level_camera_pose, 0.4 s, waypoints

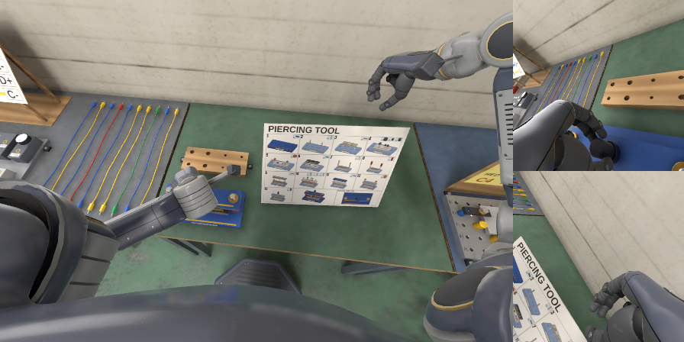R 283 370 381, 0 100 0, -37 0 93, 17, tips 15 31 125, 23 63 125, 6 63 125, -10 40 66, -21 39 60. L -171 608 258, 0 100 0, 57 0 -82, 24, tips 15 -27 124, 23 -67 125, 6 -65 125, -10 -40 66, -22 -39 60. Base. Head 8 62. Camera 764, 0 88 47, 100 0 0
R571592345500600500463500593017t500500500i500500500m500500500r500500500l500500500 L457652314500600500557500418024t500500500i500500500m500500500r500500500l500500500 B500500500 E500500

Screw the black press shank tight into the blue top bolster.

Ri500499500 L457652314500600501531500405020i500506500m500501500
